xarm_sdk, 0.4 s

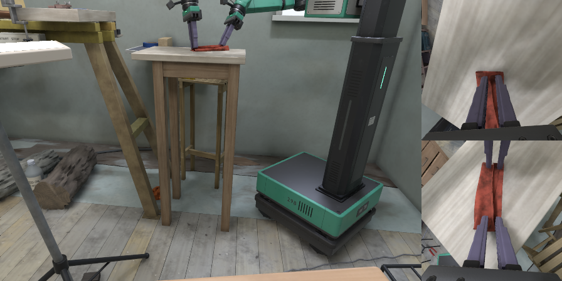R 386 305 824, -11 60 -79, 95 -16 -25, 13. L 404 438 822, -25 4 -97, 95 -16 -26, 13. Camera -558 1123 923, 71 -58 -40, -62 -78 2
right.set_servo_cartesian([386.1, 305.4, 824.1, -162.2, -33.8, 70.5])
right.set_gripper_position(136)
left.set_servo_cartesian([404.0, 438.0, 821.7, -165.2, 0.1, 80.3])
left.set_gripper_position(138)

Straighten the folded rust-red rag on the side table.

right.set_servo_cartesian([406.1, 301.0, 833.4, -168.7, -34.9, 74.1])
left.set_servo_cartesian([414.9, 435.5, 827.5, -168.3, -0.2, 80.3])
